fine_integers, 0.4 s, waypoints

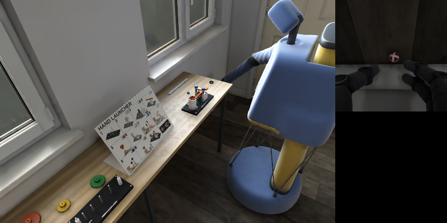R 757 -683 115, 31 -5 -95, 10 99 -2, 47, tips 0 -35 177, 15 34 178, -15 34 178. Base. Camera -112 1274 1701, 49 -61 -62, -81 -58 -8
75685,-68342,11486,1415,28219,-481,4692,0,-3535,17653,1517,3417,17819,-1517,3397,17806,0,0,0

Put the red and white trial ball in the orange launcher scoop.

75741,-68281,6811,1413,28222,-478,4688,0,-3546,17650,1517,3427,17812,-1517,3407,17799,1,-21,1
